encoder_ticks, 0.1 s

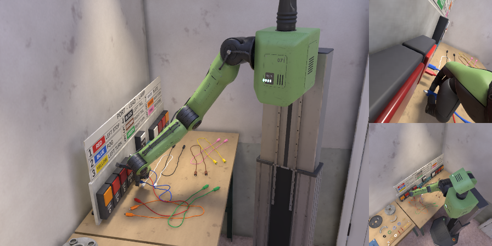R joints 6 33 52 -91 148, 256 -565 41, -1 -25 -97, -92 -38 10, 1, tips 15 35 106, 18 57 108, 7 45 63, -10 43 56. Torso joints 919. Base. Camera 1180 396 877, -74 -55 -39, -58 81 -4
2115,2425,2634,1017,3732,1,15,35,106,18,57,108,7,45,63,-10,43,56,919,0,0,2048

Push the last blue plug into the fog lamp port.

2130,2427,2605,1039,3773,0,15,44,101,20,47,102,7,45,63,-10,43,56,919,0,0,2048
